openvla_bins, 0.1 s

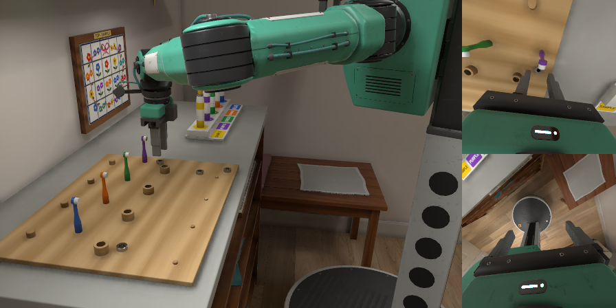R 310 -419 1287, -1 93 38, 53 -31 79, 110. L -179 -15 1023, -1 93 37, 18 -36 91, 36. Base. Camera 426, 2 -93 -38

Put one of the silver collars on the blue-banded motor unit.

128 128 128 128 128 128 255 128 131 129 128 128 128 83 128 128 128
